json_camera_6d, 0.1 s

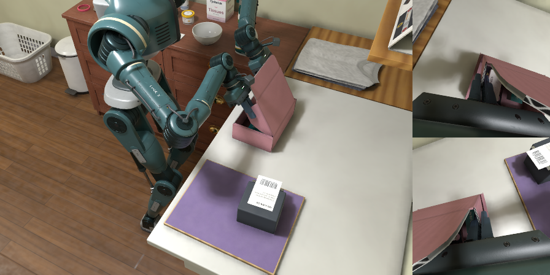R 161 -81 1287, 53 76 37, -50 64 -58, 3. L 255 -213 1414, 56 72 40, -39 66 -64, 5. Base. Camera 1027, -1 -69 -73
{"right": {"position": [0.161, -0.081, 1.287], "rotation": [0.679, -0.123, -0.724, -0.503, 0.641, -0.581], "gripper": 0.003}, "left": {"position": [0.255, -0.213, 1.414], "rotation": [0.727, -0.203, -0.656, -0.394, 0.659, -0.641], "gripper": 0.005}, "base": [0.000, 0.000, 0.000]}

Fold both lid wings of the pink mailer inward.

{"right": {"position": [0.157, -0.073, 1.299], "rotation": [0.697, -0.116, -0.708, -0.494, 0.638, -0.591], "gripper": 0.005}, "left": {"position": [0.249, -0.204, 1.425], "rotation": [0.729, -0.177, -0.661, -0.402, 0.672, -0.623], "gripper": 0.005}, "base": [0.000, 0.000, 0.000]}
